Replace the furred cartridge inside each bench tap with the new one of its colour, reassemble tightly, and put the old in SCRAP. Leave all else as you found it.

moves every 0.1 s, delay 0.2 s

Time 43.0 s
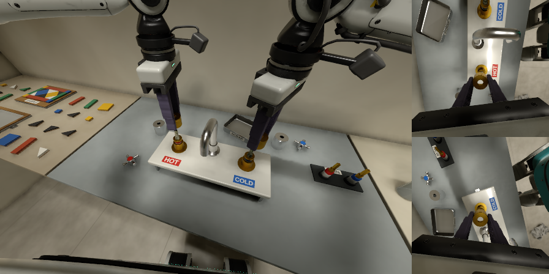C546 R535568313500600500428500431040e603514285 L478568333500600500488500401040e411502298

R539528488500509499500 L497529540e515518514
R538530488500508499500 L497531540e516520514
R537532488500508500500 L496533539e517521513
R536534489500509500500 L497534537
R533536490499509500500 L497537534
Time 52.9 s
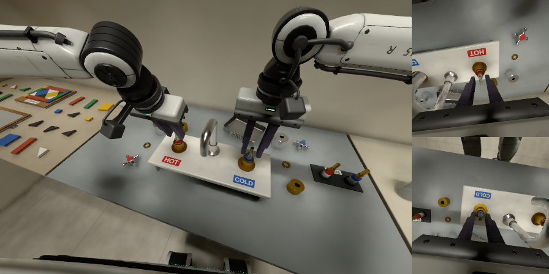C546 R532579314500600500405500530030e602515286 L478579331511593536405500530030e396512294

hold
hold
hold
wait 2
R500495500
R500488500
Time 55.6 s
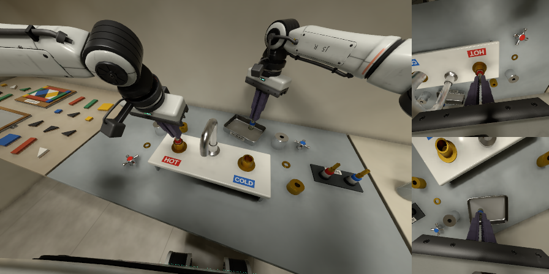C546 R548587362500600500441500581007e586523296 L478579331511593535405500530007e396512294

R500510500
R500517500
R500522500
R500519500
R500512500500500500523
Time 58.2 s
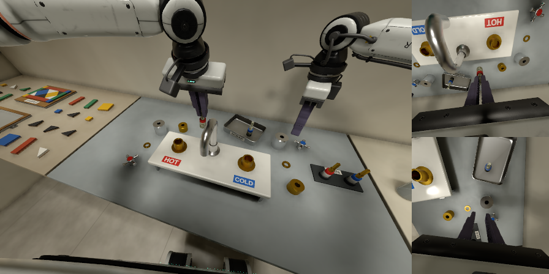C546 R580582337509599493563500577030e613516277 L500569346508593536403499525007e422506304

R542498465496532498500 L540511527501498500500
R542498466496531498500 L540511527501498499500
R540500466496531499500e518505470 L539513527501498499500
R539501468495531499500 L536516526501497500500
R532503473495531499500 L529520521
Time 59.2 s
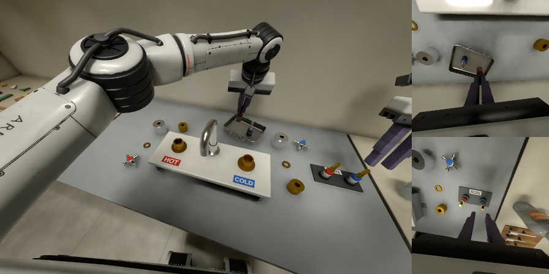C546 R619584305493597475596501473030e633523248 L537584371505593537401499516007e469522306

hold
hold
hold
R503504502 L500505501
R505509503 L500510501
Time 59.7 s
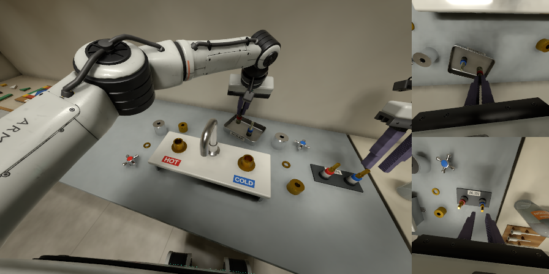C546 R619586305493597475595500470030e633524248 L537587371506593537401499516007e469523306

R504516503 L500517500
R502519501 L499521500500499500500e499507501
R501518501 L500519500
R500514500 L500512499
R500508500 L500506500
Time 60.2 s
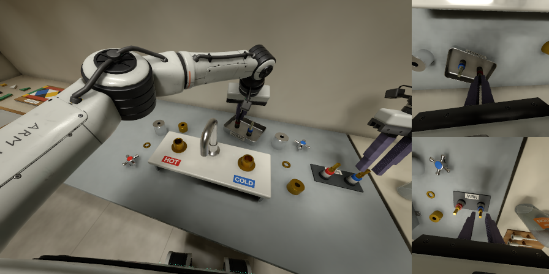C546 R620594306493596475595500470030e633526249 L536595371505593537401499515007e469527306

hold
hold
R500500501500501500470 L500501500500500500523
hold
hold
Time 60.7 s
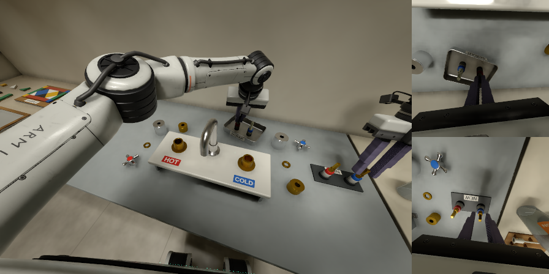C546 R620596306493597475595500470030e633527249 L537596371505593537401500515007e469528307

hold
hold
L500500500
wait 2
R500495500 L500494500
R500489500 L500487500499500500515
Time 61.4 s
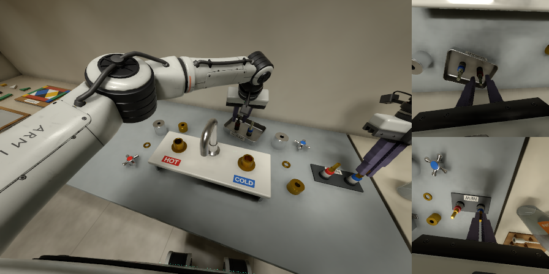C546 R620596307492597475595500469007e633527249 L536597371505593538401500515030e469528307

R500481500500498500500 L499480500
R499474500500496500500 L497476499499499500500
R493471500500490500500e497488503 L488480497497497500500
R485473500500484500500e495485507 L478486494496496500500
R474476501499482500500e494488509 L466492492496495501500
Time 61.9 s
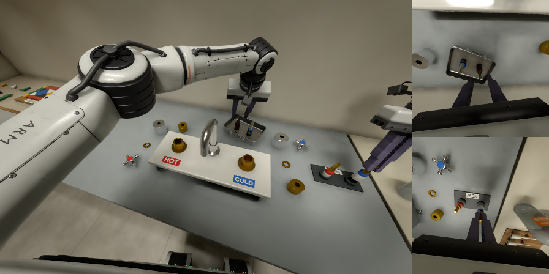C546 R620586307494597475597500474007e632523249 L535588371505593536401500514045e468523306

R466480502499482500500e492489514 L458496490496495501500
R461484503500482501500e491488515 L455499489495495500500e455489506
R459486503500482501500 L454500489495495500500e456490503
R459488502500482500500 L454501489495495501500
R459489503500482500500 L454502489495496501500
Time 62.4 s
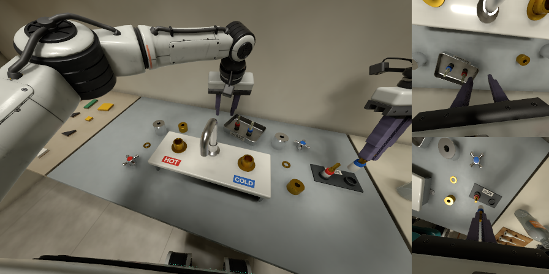C546 R603575308503597474600500509007e628516256 L514584366502596529400500505045e445517310

R458490503499482501500 L455503489495496500500
R458491503499482501500e479480520 L455503489495495500500
R458492503500483501500e477478518 L455504490495495500500
R458491503501483501500e477483519 L455504489495495500500e464500491
R458492504500482501500e475488521 L455505489495495500500e465500489
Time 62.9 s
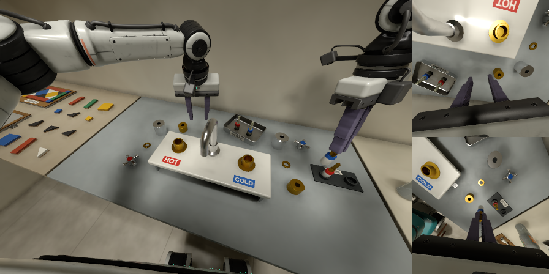C546 R582570309511596476592500540007e620510266 L491586360500598522400500497045e426517309

R458494504500482500500 L455506489495495500500e466502488
R457495504500482500500 L455507489495496500500
R457495503500482501500 L456508489495496500500
R458495504500482501500 L456509490495495500500
R458497504500482501500 L457511490495495500500
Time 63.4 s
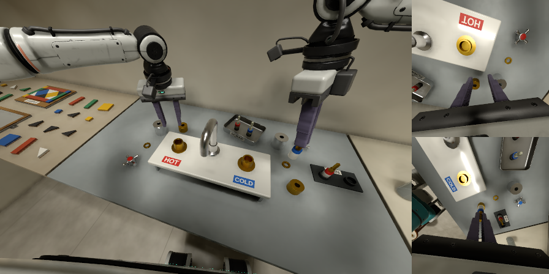C546 R558566311519596481572500569007e605502278 L466589354499599513401500488045e406518302

R460500503500482500500 L459515490496495500500e474508483
R465503504500482500500 L462520491496495499500e478507484
R476508503500483501500 L474524493495495499500e486509490
R487512502500485501500 L485527495496496500500
R495512501500491501500 L494522498498498500500
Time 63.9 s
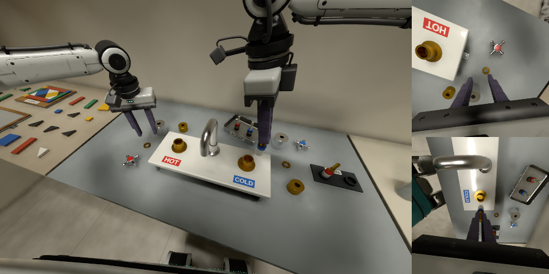C546 R536565313524596488544500590007e587500287 L443596349500600505402500479045e390523293

R499510500 L498515500499499500500
R501506500 L500507500
L501502500
hold
hold
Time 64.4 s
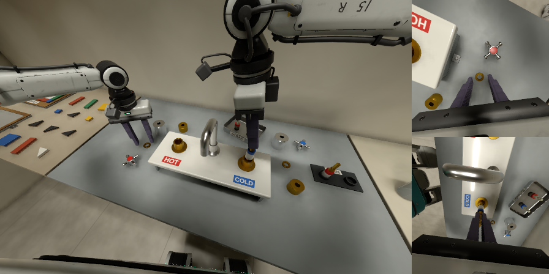C546 R532571314524597492530501595007e585503290 L439606347500600500403500475045e389527293

hold
R500504500 L500500500
R499508500
R500510500
R500509500
R500505500
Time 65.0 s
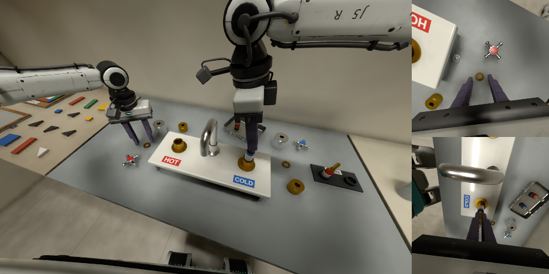C546 R532573314524597492531500595007e585503290 L439606348500600500403500475045e389527293

hold
hold
R500506500e500498499
R500512500e499501501
R500513499
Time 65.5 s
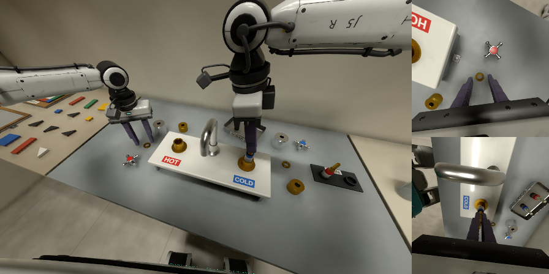C546 R532576314524597492531501595007e585504290 L439606348500600500403500475045e389527293

R500512500
R500508500
hold
hold
hold
R500504500
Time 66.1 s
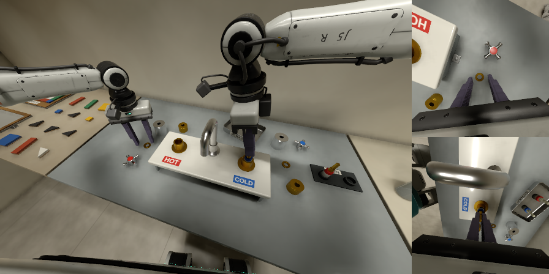C546 R532579314525597492531500595007e584505291 L439607348500600500403500475045e389527293

R500501500500500500523
hold
hold
R500500500500500501500
hold
hold
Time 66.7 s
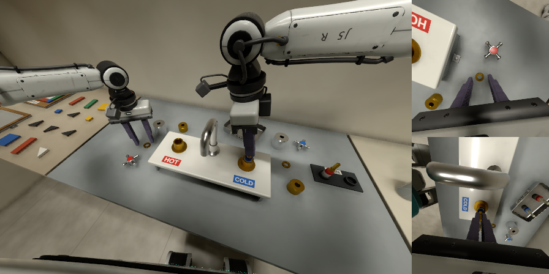C546 R532579314525596492530500595007e584505291 L439606348500600500403500475045e389527293

R500499500
R501493501
R501486501
R501480500
R503479500
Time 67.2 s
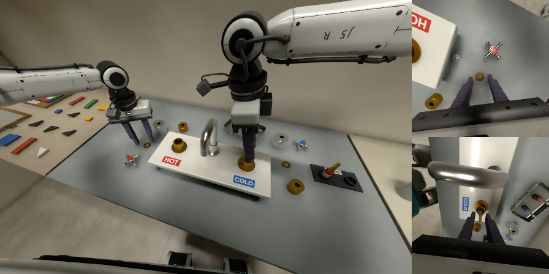C546 R532578314525597492530500595030e585505291 L439606348500600500403500475045e389527293

R515485499500500501500
R529494499501500502500
R542500499501500502500
R549503499500500502500
R551505499500500502500e541509475
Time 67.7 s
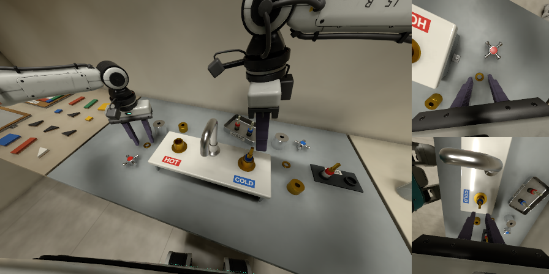C546 R539569314523597493530500595030e592502286 L439607348500600500403500475045e389527293

R550506499500500502500
R550506499
R551508499500500501500
R550509499501500501500
R550509499501500501500
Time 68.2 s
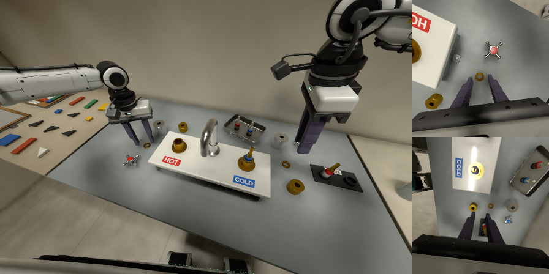C546 R567572313519598494530500595030e614509272 L439607348500600500403500475045e389527293

R550511499500500502500e523515469
R548514499500500502500
R539516499501500501500
R528518499501500501500
R514518500
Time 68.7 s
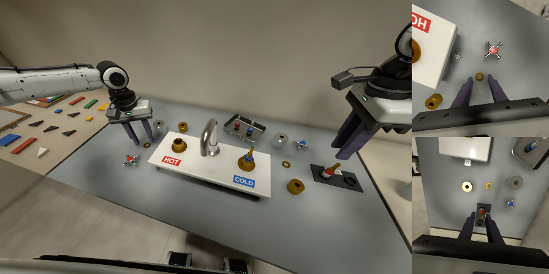C546 R595578312514599495530501595030e629518255 L439606348500600500403500475045e389527293

R504516501
R500510501
hold
hold
hold
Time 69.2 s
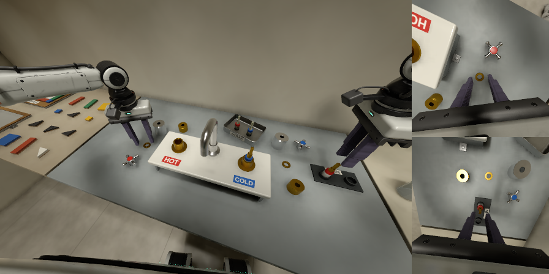C546 R602587312513599495530500595030e632523251 L439606348500600500403500475045e389527293

R499504499
R498509499
R499516499
R499521500
R500518500
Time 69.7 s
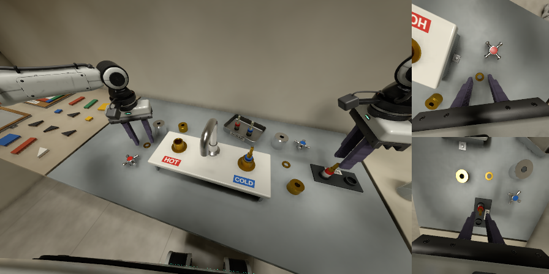C546 R602589312513599496530500595030e632524251 L439606348500600500403500475045e389527293

R500512500
hold
R500502500
R500500500500500500470
hold
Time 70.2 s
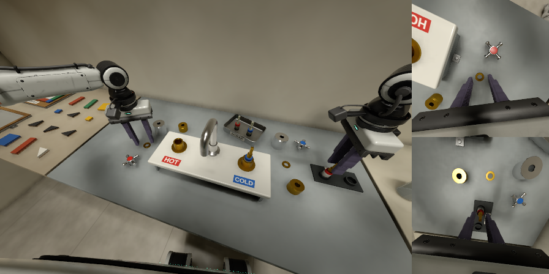C546 R602596312513599496530500595030e632526251 L439606348500600500403500475045e389527293

hold
hold
hold
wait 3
R500494500
R500487500
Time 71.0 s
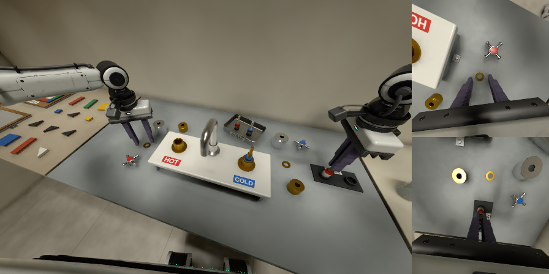C546 R602596312513599495530500595007e632526251 L439606348500600500403500475045e389527293

R500480501500498500500e499491499
R499476505500495500500
R493477516500491500500
R484481527500487500500
R474484532500485500500
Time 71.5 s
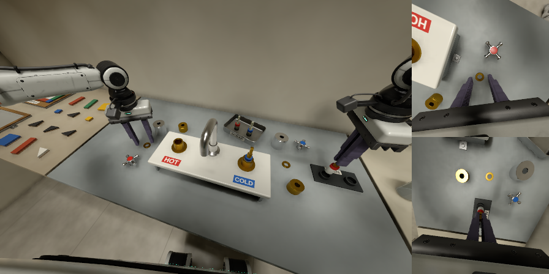C546 R602588313513599496527500596007e632523251 L439606348500600500403500475045e389527293

R465486532500485500500
R459488529501485500500
R456490525501485500500e473486530
R455490522501485500500
R454490520500485500500
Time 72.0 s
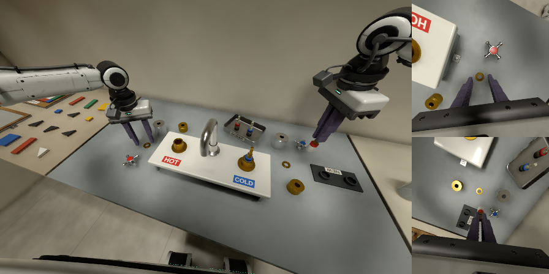C546 R584579330514599500496501600007e617515272 L439607348500600500403500475045e389527293

R453492517500485501500
R452492515501485501500
R451492513501485500500
R450493511500485500500
R450494509500485501500
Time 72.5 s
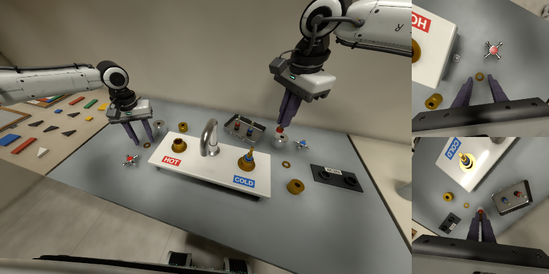C546 R557574340513599504468500595007e600511286 L439606348500600500403500475045e389527293

R450493507501485501500e465494514
R450493505501485500500e463493512
R450493504500485500500e462496511
R449494502500485501500e462498509
R449495500501485501500
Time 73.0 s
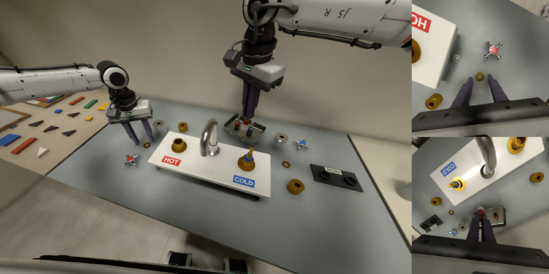C546 R529570345512599508442501581007e578509295 L439606348500600500403500475045e389527293

R450495497501485500500
R450495495500485500500
R450496491500485501500
R450497488500485501500
R453498483501485500500
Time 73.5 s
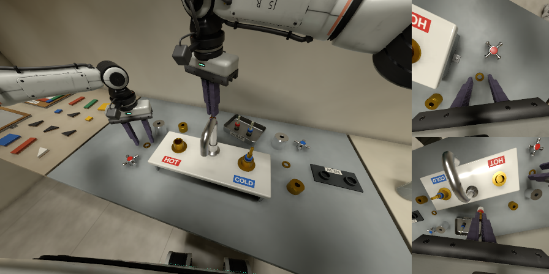C546 R503567344509599510422501563007e560508297 L439606348500600500403500475045e389527293

R458500479501485500500
R470503478500485501500
R482506481500486501500
R492508489500491500500
R497509497
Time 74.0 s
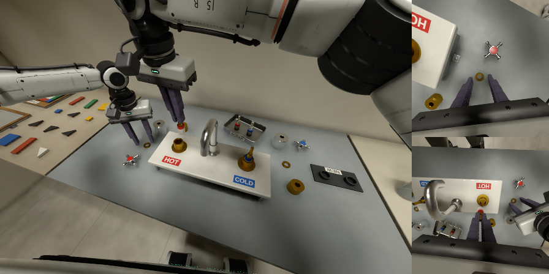C546 R479568333505599513406500535007e545509295 L439606348500600500403500475045e389527293

R499507500
hold
hold
hold
hold
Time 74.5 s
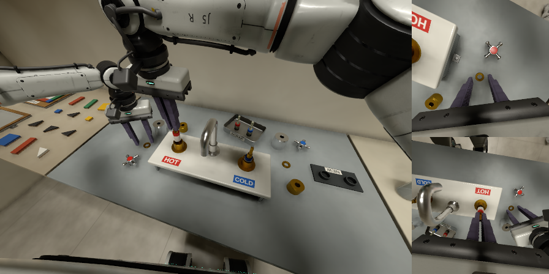C546 R477571331505599513405500530007e544510296 L439606348500600500403500475045e389527293

R501504500
R501508499
R501509500
R500508500
R500506500
hold
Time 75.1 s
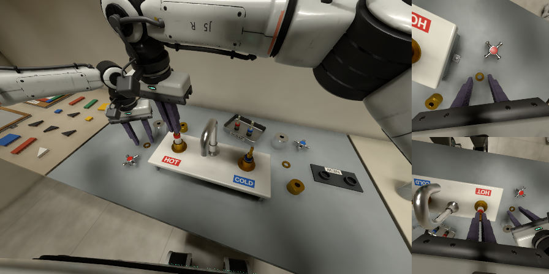C546 R478573331505599513405500530007e545511296 L439606348500600500403500475045e389527293

hold
hold
R500505500
R500511500
R500514500
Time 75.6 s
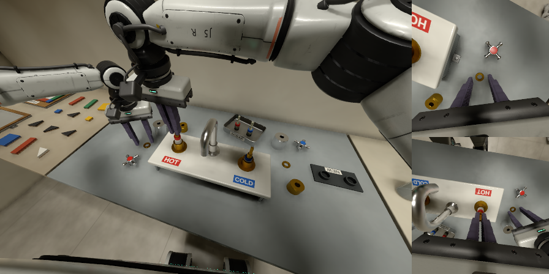C546 R478575331505599513405500531007e545512297 L439606348500600500403500475045e389527293

R500512500
R500508500
hold
hold
hold
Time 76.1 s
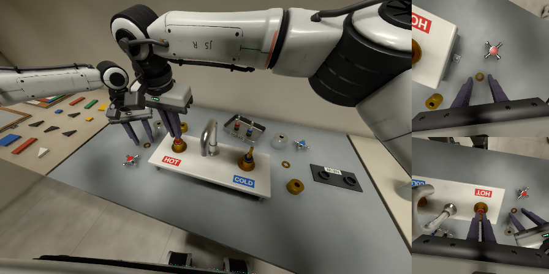C546 R478579331504599514405500531007e545514298 L439606348500600500403500475045e389527293

R500504500
R500501500499500500523
hold
hold
hold
hold
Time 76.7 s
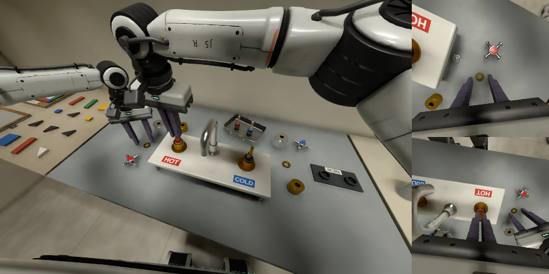C546 R478579331504599513405500531010e546514297 L439606348500600500403500475045e389527293

hold
R500498500
R500492500500504500500
R500486500500508500515
R501482501500510500500
R502481504500510500500
